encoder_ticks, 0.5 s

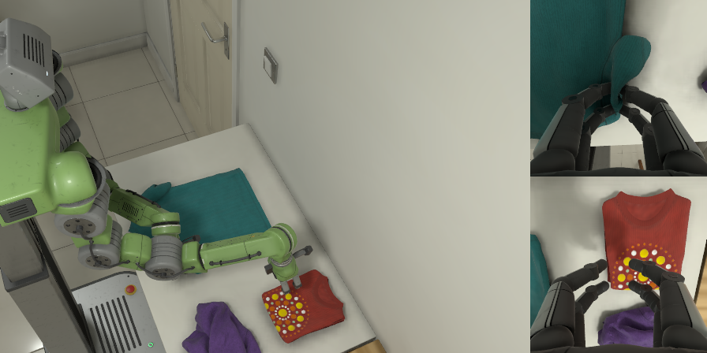R joints 22 4 46 61 139 126 -155, 552 -369 119, 17 0 -99, 0 -100 0, 29, tips 19 -23 147, 18 22 147, -18 23 147, -18 -23 146. L joints -60 -3 24 82 138 122 -72, 284 -158 18, 4 -6 -100, 0 -100 6, 1, tips 18 4 147, 18 -12 146, -18 -10 147, -18 6 147. Torso joints 743. Base. Camera 91 -1032 1658, 29 53 -79, 90 -43 5
2295,2089,2567,2739,3633,3480,283,29,19,-23,147,18,22,147,-18,23,147,-18,-23,146,1361,2009,2324,2981,3617,3433,1234,1,18,4,147,18,-12,146,-18,-10,147,-18,6,147,743,0,0,2048

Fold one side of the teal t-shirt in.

2250,2099,2558,2726,3619,3485,323,29,19,-23,146,18,22,146,-18,23,147,-18,-23,146,1350,1903,2300,3132,3697,3243,1357,0,18,-26,126,18,30,118,-18,31,118,-18,-35,115,743,0,0,2048
